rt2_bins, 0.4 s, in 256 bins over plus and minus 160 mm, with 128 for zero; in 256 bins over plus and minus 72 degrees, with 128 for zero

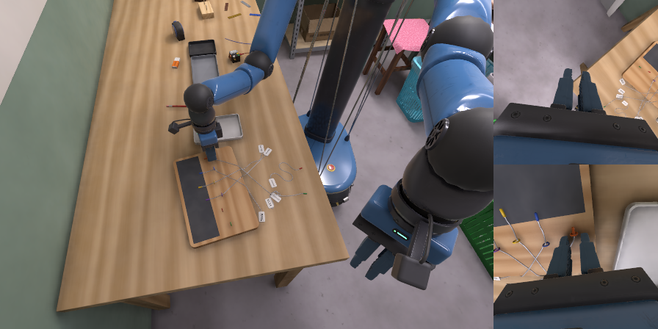R 609 -233 34, 7 8 -99, -68 -72 -11, 18. L 816 216 331, 28 0 -96, -24 -97 -7, 14. Camera 976 100 739, -47 -25 -85, -48 88 0

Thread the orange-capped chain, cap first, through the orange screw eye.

0 140 117 127 123 128 128 206 128 128 128 128 128 128 216
